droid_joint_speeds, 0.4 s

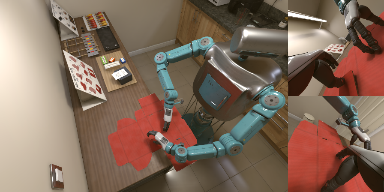R joints 66 33 -90 107 38 -50 39, 438 -30 895, 3 2 -100, 68 74 3, 96, tips 15 -13 123, 21 106 124, 4 106 125. L joints 46 14 -36 60 99 -47 -86, 595 26 928, 35 -48 -80, -16 81 -56, 44, tips 16 -18 124, 21 -77 125, 4 -77 125. Torso joints 366. Base. Camera 790 285 1897, -26 -49 -83, -88 48 -1

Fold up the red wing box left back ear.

[0.00, 0.00, 0.00, 0.00, 0.00, 0.00, 0.00, 0.08, 0.000, 0.004, 0.000, 0.000, 0.000, 0.000, 0.000, 0.000, 0.000, 0.00, 0.05, -0.01, 0.11, -0.03, 0.01, 0.10, 0.45, -0.004, 0.019, 0.000, 0.000, -0.012, 0.001, 0.000, -0.012, 0.000, 0.000, 0.000, 0.000, 0.000]
